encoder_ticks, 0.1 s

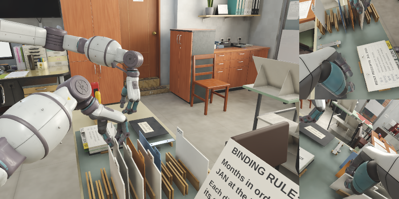R joints 55 19 -65 104 22 -80 49, 629 116 926, 0 -1 -100, 94 34 0, 0, tips 21 48 152, 33 66 155, 9 67 153. L joints 77 58 -80 79 93 -78 -32, 637 441 931, -43 29 -86, -47 73 49, 18, tips 21 -39 153, 30 -77 154, 6 -77 155. Torso joints 559. Base. Camera 751 -590 1351, 2 94 -34, 100 -2 -2
2673,2270,1305,3234,2302,1136,2605,0,21,48,152,33,66,155,9,67,153,2920,2704,1134,2946,3102,1166,1681,18,21,-39,153,30,-77,154,6,-77,155,559,0,0,2048

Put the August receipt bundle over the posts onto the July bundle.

2677,2270,1300,3231,2305,1138,2607,0,24,71,143,31,53,150,8,57,148,2919,2704,1134,2945,3103,1166,1681,18,21,-38,153,30,-77,154,6,-78,154,559,0,0,2048
